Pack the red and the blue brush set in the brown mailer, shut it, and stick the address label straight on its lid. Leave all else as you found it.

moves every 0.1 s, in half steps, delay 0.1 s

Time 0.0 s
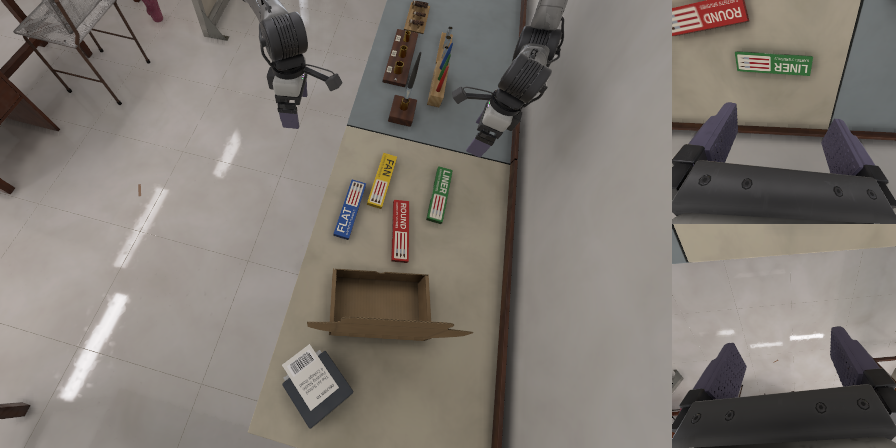C566 R484662401505600493486494401094e455622482 L597673393491600497541507591094e641659458

hold
B503500496
B510500485
B520500470
B530501455
B538502443
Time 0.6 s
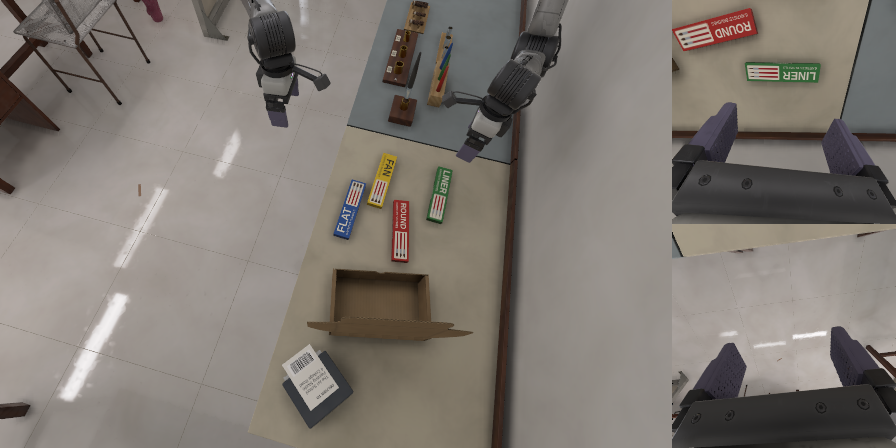C566 R470662403505600492476493403094e451622485 L582673383491600498550507586094e635659446

B544503435
B547506430
B547509429
B546511430
B541513436
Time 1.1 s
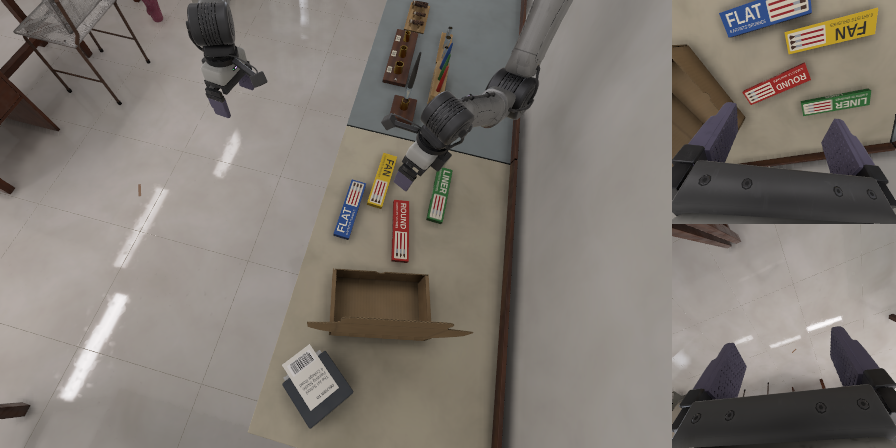C566 R440662410503600491452493413094e443622495 L543672361490600500571507570094e610659410

B535513444
B527511455
B518508469
B509504484
hold
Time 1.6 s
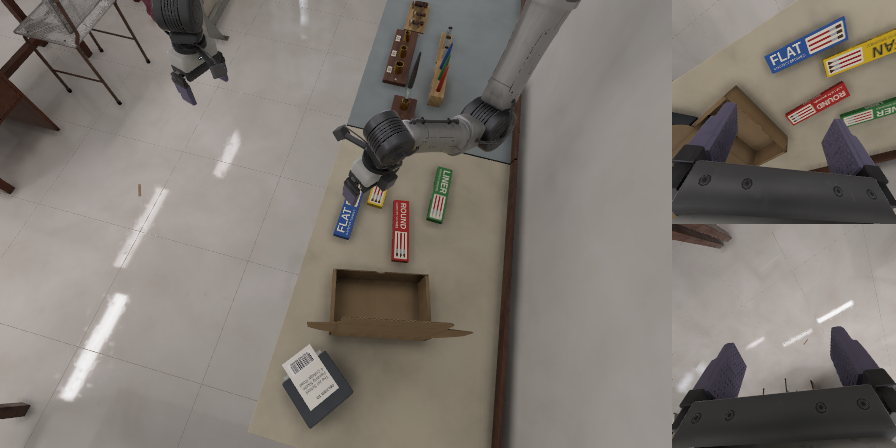C566 R429662415501600491441493419094e442622500 L525672355491600501579507561094e595659392

hold
hold
hold
hold
hold
